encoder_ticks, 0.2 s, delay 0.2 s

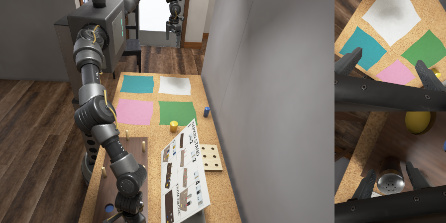R joints 63 71 -115 45 -44 26 27, 326 -774 60, 0 1 -100, -77 64 1, 62. L joints 128 43 -119 129 -71 19 -152, 420 290 381, 0 0 -100, 57 -82 0, 110. Torso joints 869. Base. Camera 426 -1098 934, 0 76 -65, 100 5 6
2766,2856,741,2563,1542,2344,2354,62,3500,2535,691,3521,1235,2268,316,110,869,0,0,2048

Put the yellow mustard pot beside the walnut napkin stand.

2787,2872,743,2586,1523,2328,2347,62,3500,2536,691,3522,1235,2268,317,110,869,0,0,2048
